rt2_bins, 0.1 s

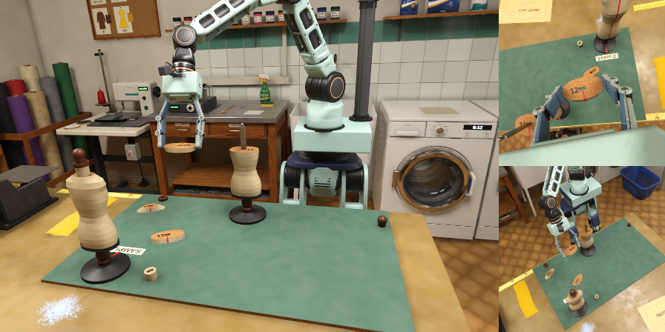R 508 -354 256, 47 4 -88, 11 -99 1, 88. Base. Camera 1316 48 517, -90 -24 -36, -24 97 -5

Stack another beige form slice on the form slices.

0 125 145 141 128 128 124 110 128 128 128
